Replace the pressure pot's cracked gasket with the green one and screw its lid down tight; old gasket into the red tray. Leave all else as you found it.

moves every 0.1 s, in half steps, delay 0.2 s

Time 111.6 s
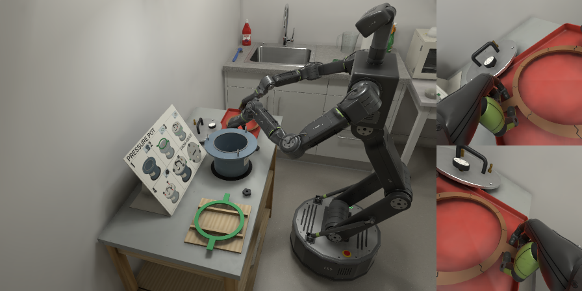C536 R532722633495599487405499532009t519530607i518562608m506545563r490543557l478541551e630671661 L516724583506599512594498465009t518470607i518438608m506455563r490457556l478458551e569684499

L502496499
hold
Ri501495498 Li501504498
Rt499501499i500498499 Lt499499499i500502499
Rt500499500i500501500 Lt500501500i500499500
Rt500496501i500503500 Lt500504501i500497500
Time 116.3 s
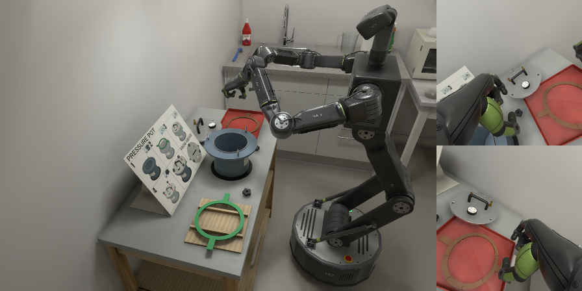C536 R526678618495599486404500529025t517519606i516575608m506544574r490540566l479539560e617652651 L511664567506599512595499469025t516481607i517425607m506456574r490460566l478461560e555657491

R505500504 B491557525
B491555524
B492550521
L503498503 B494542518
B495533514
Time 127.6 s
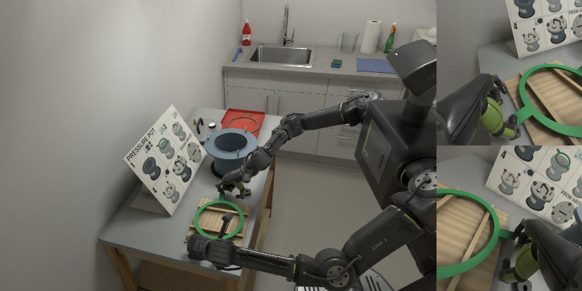C536 R502719464493599487408498539029t516518606i516581607m506543574r491540566l479539559e573674524 L481720407517587547594501465031t517486607i516423608m506456574r490460564l479461559e568680358

R502500502i500497501 Lt499499498
Ri500496501 Lt499498498i500501500
Ri500496501
Lt499499498
Ri500498501
hold
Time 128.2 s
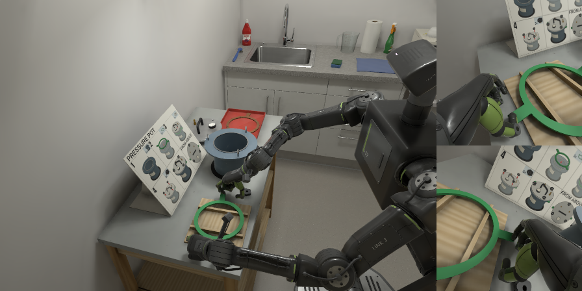C536 R502718464493599487408498539026t516518607i516576607m506543574r491540566l479539559e573674524 L481720407517587547594501465026t517482606i516425607m506456574r490459566l478460559e568681358

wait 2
R504494499499498496500 L504492501
R506486499499496496500 L507482503500502498500
R504474501 L505470503t500501500
R502466502500498500500i500500499 L502462502500502500500
R500474502 L504474501
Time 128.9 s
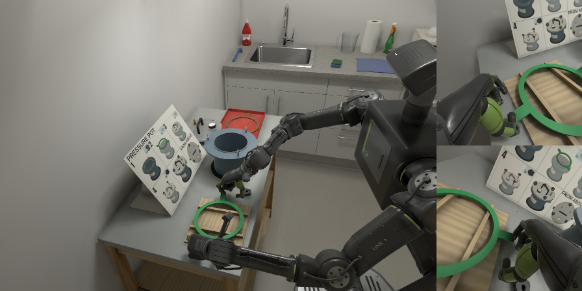C536 R502717464495599487407500538025t516519607i516575608m506543574r491540566l479539559e573674524 L481719408518587547593500464026t516481606i516425607m506456574r490459566l478460559e568680358

hold
L502498500
hold
R502500500t500502500 L502498502t500497500i500503500
R495514503500496500500t500503499i500497499m500500499 L502512500t500498500
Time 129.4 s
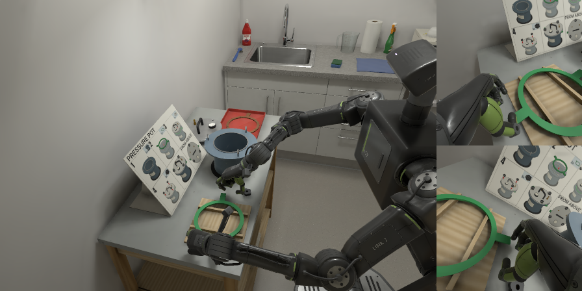C536 R502713464495599487407500537025t516519607i516575607m506543574r491540566l479539559e572672525 L481714408519587547593500464026t516482606i516425607m506456574r490459566l478460559e568679357

R489526504500492500500t500503500i500497500m500501500 L500528498t500497500
R493528504t500502499i500497499m500500499 L500530498500498500500i500502500
R498520500t500501501i500499501m500500501 L502522500t501495499i501505498m500500497r500500498l501500498
R502510500t500501500i500497500m500500499 L504510501t500501500i500501500m499500500r500501500l501500500
Rt501505499i501494499m500500497r500501498l500500498 Lt500500501i500499501m500500501r500500501
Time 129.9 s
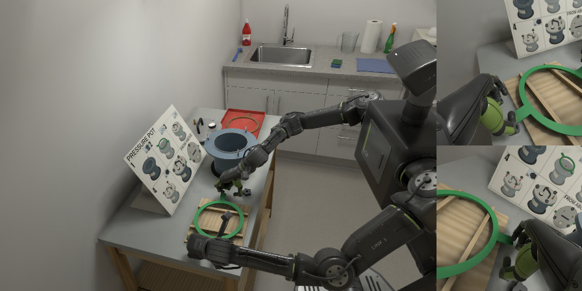C536 R500718465496599487406500533021t516521606i517572607m506544574r491540566l479539559e573674525 L481719407519586547593499464022t516479606i517428607m506456574r490459566l478460559e568680359

Rt501500500i500501501m500500501r500501501l500500501 L502500502
Rm500500501l500500501 Lt500501501
Rt501502501i500497502m500500502 L502502502t500496501i500505500
R502506502t500504500i500497502 L502508502
R502512502 L502512502t500496500i501505500
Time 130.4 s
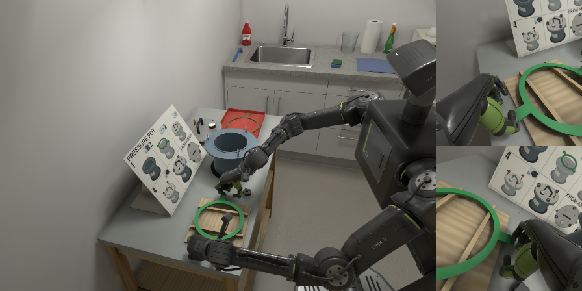C536 R500719465495599487406500533018t517523606i517569606m506543574r491540566l478539559e573674525 L481720407518586547593500464020t517478606i517428608m506456574r490460566l479460559e568680359

R504514499t500504500i500496501 L502512502i501505500
Lt499498501i501505500
Li500505500
Rt500502500i500497502 Lt498498502i500505500
Rt500502500i500497502 Lt498497501i500505500
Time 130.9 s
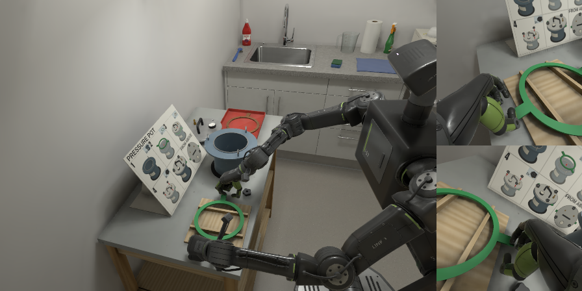C536 R500719465494599487406499534010t517529607i518564606m506544574r491541566l478539560e573674524 L481721407518586547593500464012t519473605i518436608m506456574r490460566l479460559e567680360

Rt500503500i500497502 Lt498496501i501505500
Rt500503500i500497502 Lt498496501i501505500
Rt500504500 Lt499497501i501505500
Ri500498503 Lt498497502i500505500
Rt500503500i500498503 Lt498497501i500505499
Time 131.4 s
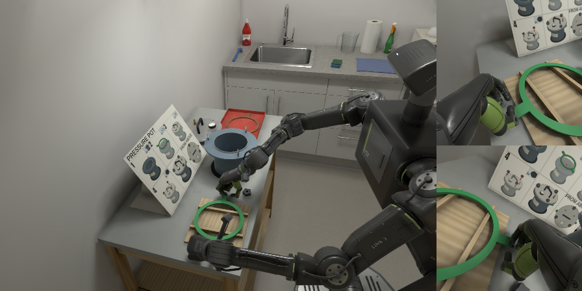C536 R500719465494599487406499534004t517532607i519559605m506544574r491541566l478539560e573674524 L481721407518586547593500464004t519468605i519443608m506456574r490460566l479460559e567680360

Rt500503500 Lt498497501
Rt500503500i500498503 Lt498497501
Rt500503500i500498503 Lt499500501i501502499m500500499r500500499
Rt500503500i500498503 Lt499498500i501505497m500500497r500500497l500500498
R506506499t500504499i500498502 L504504499t500495498i502509495
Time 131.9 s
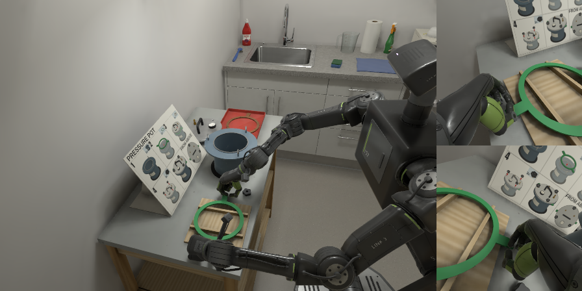C536 R500719465494599487406499534000t517537607i519554605m506544574r491541566l478539560e573674524 L481721407518586547593500464000t519462604i519449608m506457574r490460566l479460559e568680360

R506500499t500505499 L504496499t500494498m500500497r500500497l500500497
R504492499t500502498i499501501r500500499 L504486501t500493498m500500497r500500497
R504484501t501503498i500499500m500500498r499500497l501500498 L504480501t499494498i501505496m500500497r500500497l501499498
R504482501t501503498m500500497l501500497 L504482499500500502500t499499500i500500499m500500497r500500497l501499498
Rm500500497r500500497 Lt499500500m500500497r500500497l500499498
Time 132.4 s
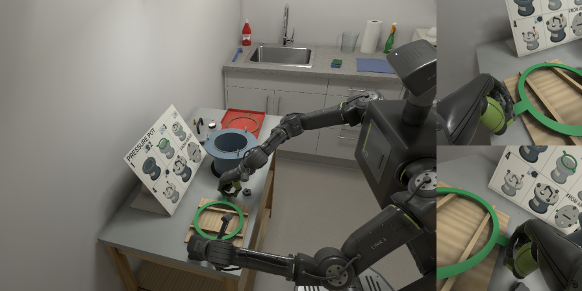C536 R500718465496599487406500534000t517540607i519552607m506544574r491541566l478539560e573674525 L481719407518586547593499464000t519461605i520451607m506456570r490460562l479460556e568680359

Rm500500497r500500497l500500498 Li499500500r500499498l500500498
Rm500500497l500501498
Rr500501498 Lm500500501r500499500l500501500
Li500501499r500499501l500500501
R502502500 L502502502
R502512500 L502510502
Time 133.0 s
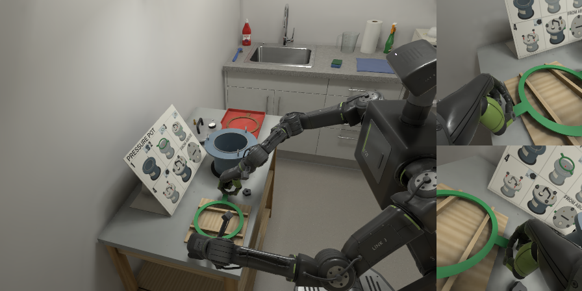C536 R500717465496599487406500534000t517540607i520552607m506544569r490541561l479540556e573673525 L481718407518587547593500464000t518462605i519449608m507456567r490459559l479460554e568680358

R502516502e500500500 L502514502t500499500i500502499
R502512502 L502512502
R502508502 L502508502t500498500i501503498m500500501r500501501
Lt500494498i501506496m500499500r499500500
Rt500502499 Lt501492497i502508495m500499498r499500498l500500498
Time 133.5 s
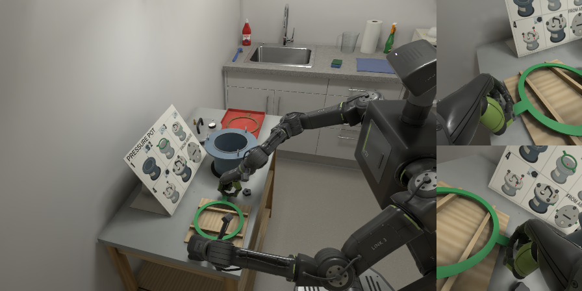C536 R500719465495599487406500533000t517540606i520551606m506544569r490541561l479540555e573674525 L481721407518586547593500464000t518461605i519449607m507456568r490458560l478460555e568681359

Lm500500497l500499498
Ri500500501 Lm500500497r500499497
R500498500500500500500 L500498502t500493497m500500497l500499498
Lt500494497m500499498r500499498
L502500500i501506495
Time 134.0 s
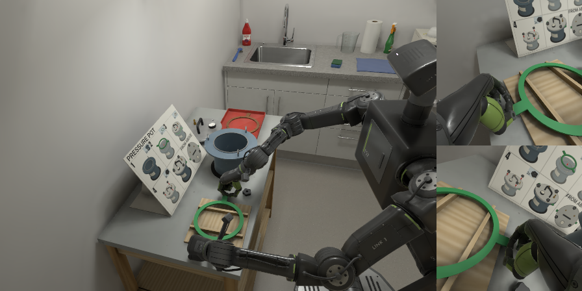C536 R500719465495599487406500534000t517540606i520551606m506544569r490541561l479540555e573674525 L481721407518586547593500464000t518461604i519450607m507456565r490458558l478459553e568680359

R504500501 Lr500499499
hold
R502498500 L502496500t500495497i498505497
L502496502i498504497m500500499
hold
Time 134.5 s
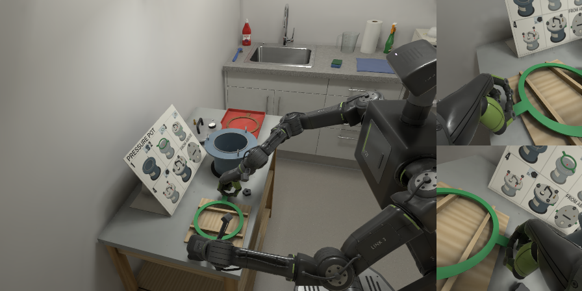C536 R500719465495599487406499533000t517540607i520552607m506544569r490541561l479540555e573674525 L480721407518587547593500464000t518460604i523451606m507455563r490457556l478458551e568680359

Lt500495497i498503497
Lt500496497
hold
Rt500499500i499503501 Lt500500499i499500499m500500502r500500501l500500501
Rt499489502i498513502m500500502r500500502l500500502 Lt499511502i497487502m500501506r500502504l501502504
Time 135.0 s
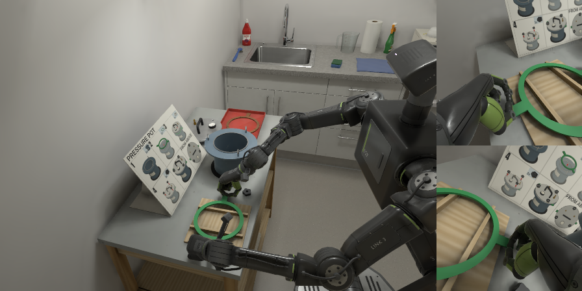C536 R500719465495599487406500534000t517540607i520552607m506544569r490541561l479540555e573674525 L480720408518587547593500464000t518460604i522450606m507455562r490457556l478458551e568680359

Rt499481501i497522501m500501503r500499505 Lt498521503i496475503m499501511r500502508l501502506
R502498502t499481499i497522500m500501504 Lt497521503i496474502r500501504l501502507
Rt500487499i498518500m500500502r500499503l500500502 Lt498518502i497483500r500500502
Rt500494499i498511499m500499503 Lt498511500i498494499m500500502r500500502
Rt500498500 L504502499
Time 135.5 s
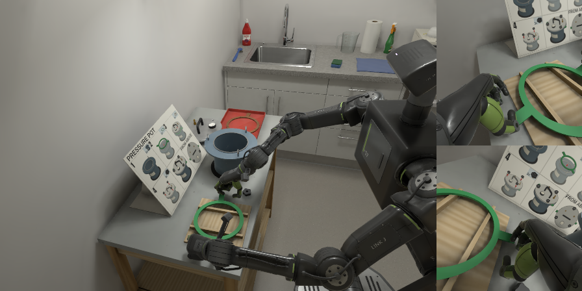C536 R500718465495599487406499533024t516520607i516575607m506544572r490540565l478540558e573673525 L480720408518587547593500464026t516481606i518424608m506456573r490459562l479461559e568680359

Rl500499501 Lt499504499i499501500
Lt500502499r500500502
Ri500500501 Lt500500499
Ri500498501l501500500 Lr500501501
Lt500499498r500501501
Ri500497502 Lt500498498i500501500
Ri500497501
Ri500497501 Lt499499499
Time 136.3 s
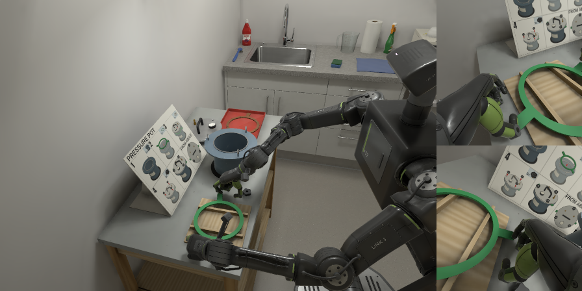C536 R500718465495599487406499534028t516518607i516579607m506543574r490540566l479539559e573673525 L480720407518587547593500464029t517484607i516424608m506456574r490460566l479461559e568680359

Ri500497501
Lt499500499
R504494499 L504492501
R508486498500500498500 L506482499t499500499
R508476498 L508472498500498500500t499500500
R506470501500502500500i500500499 L508466500
R504476501i500501499 L506474501
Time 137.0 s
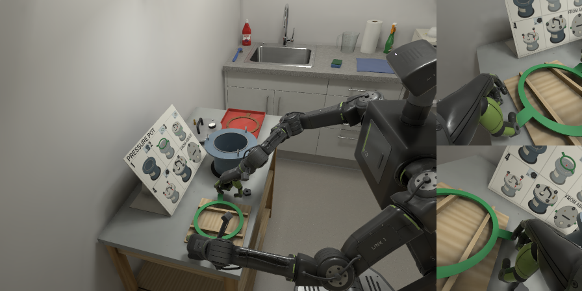C536 R501717465495599487406500534026t516518607i516575608m506543574r490540566l479539559e573673525 L481718407518587547593500465026t517481606i516424608m506456574r490460566l479461559e568680358

hold
hold
hold
R498496500500498500500t500502500i500498500 L491496504500510500500t500499501i500503500
R494494501500494500500 L479496508500520500500t500499500i500502499
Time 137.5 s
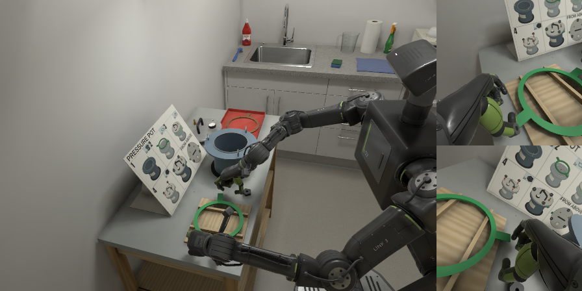C536 R501713465495599487406500534026t516518607i516575608m506543574r490540566l479539559e572672525 L481714407518587547594500465026t516481606i516424608m506456574r490460566l479461559e568680357

R490496502498492500500t501505499i501495499m500500498r500500498l500500499 L474496513500522500500t501496500i501505499m500500498r500500498l500500499
R491498504498492500500t500501500i500498500m500501500r499500500l500499500 L476498513500522500500t500499500i500502500m500500501r500499500l501500500
R496508503t500501500m500500501r500500501l500500501 L490506510498514502500t501498500m500500501r500499500
R502520502t500501500i500498500m500500501r500500501l500500501 L501518504498506502500t500499500i500502500m500500501
R506524499t500501500i500500501 L505526497i500499500r500501500
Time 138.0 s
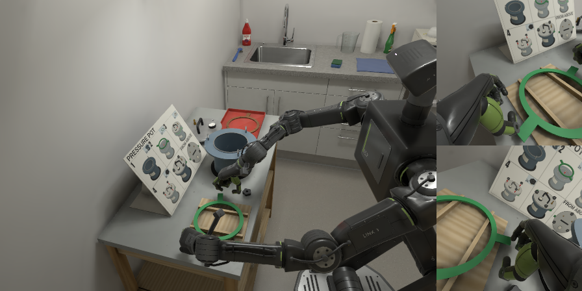C536 R499713465496599486404500529021t517522606i517572607m506544573r490540565l479539559e572671526 L476714409525586544587500451021t516479606i517429607m506456573r490460565l479461559e559668368

R504518497 L504518499i500499500r500501500
R502510500i500501500 L506510499
L506500501
hold
R502498500
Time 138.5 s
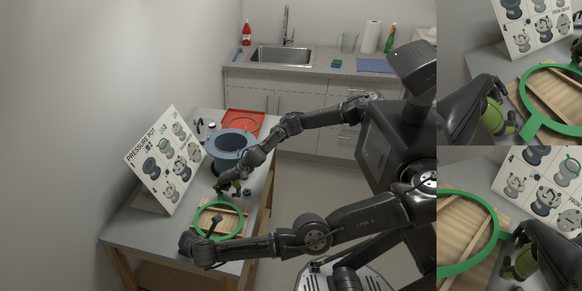C536 R499718465496599486404500529020t516522606i517572608m506544574r490540566l479539560e573673525 L475720410526587543585500448021t516478606i517428608m506456574r490460566l479461559e556663374

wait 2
R502502500t501505500i501495500 L506500501t501495500i501505500
R502506500 L506502501
L507500503
Ri500495500 L508498500i500505500
Rt500501500 Li500505500
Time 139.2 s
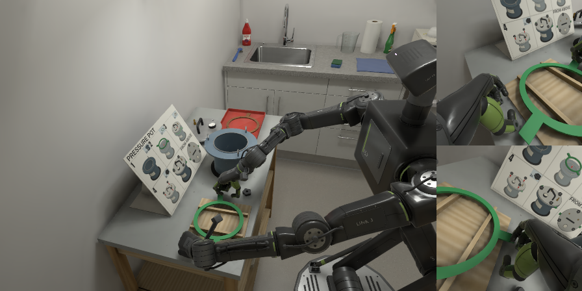C536 R499719465496599486404500529015t517526606i518568607m506544574r490540566l479539560e573674525 L475720410526587543586500448016t517475606i517431608m506456574r490460566l479461559e555662375

Rt500501500i500496500 Lt500499500i500505500
Rt500503500i500496501 Lt500497500i500505500
Rt500504500i500496501 Lt500496500i500505500
Rt500504500i500495500 Lt500496500i500505500
Rt500504500i501495500 Lt500497500i500505500
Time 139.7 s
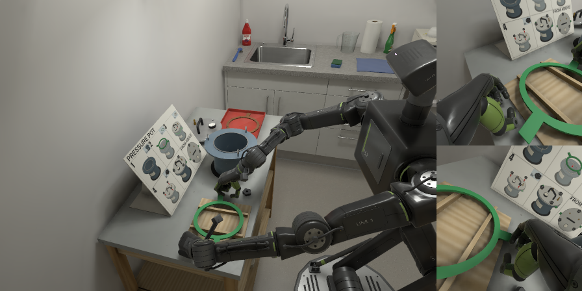C536 R499719465496599486404500529009t517529606i518563608m506543574r490540566l479539560e573674525 L475721409526587543586500448010t517472606i518438608m506457574r490460566l479461559e556662375

Ri501495500 Lt500497500i501505500
Rt500503500i500495500 Lt500497500i501505500
Rt500503500i500495500 Lt500497500i501505500
Rt500499499i500499499 Lt500500499i500502499
Rt501502498i501497498m500500499r500500499l500500499 Lt501496498i501504497m500500499r500499498l500500499
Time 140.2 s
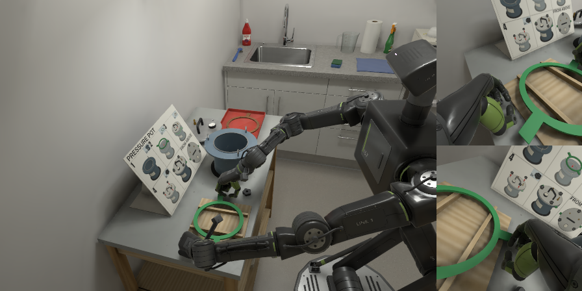C536 R499719465496599486404500529000t517534607i519555608m506543574r490540566l479539560e573674525 L475721409526587543586500448000t517466606i519445608m506457574r490460566l479461559e556662375

Rt501506497i501494497m500500497r500500497l500500497 Lt500496500i500502499m500500501r500499500l499500500
R502494502t501509496i502491496l501500497 L506492501t500497501m500500501
R502488502m500500497r500500497 L506486501t500497501m500500501r500500501l500500501
R502480500t500505498i500495498m500500497r500500497l501501497 L506478501t500496500
R502476500t500501500i497499500m500500497r500500497 L508474500t500495500i500501500
